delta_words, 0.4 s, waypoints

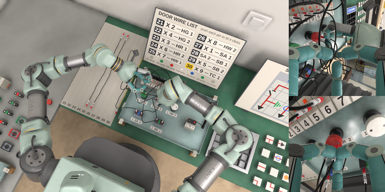R 77 1094 287, -16 98 6, 10 8 -99, 0, tips 0 -9 132, 5 3 131, -8 6 133. L 10 1000 336, 78 53 -34, 61 -77 20, 17, tips 0 17 133, 14 -8 132, -14 -8 132. Base. Camera 1196, 0 96 27, 100 0 0

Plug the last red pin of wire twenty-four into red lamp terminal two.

R right 1 down 19 near 1 tipaway 0 open 15t500518485i478488477m522485475 L left 37 up 20 away 15 tipaway 0 open 1t500500499i501499500m500500500 B500500500
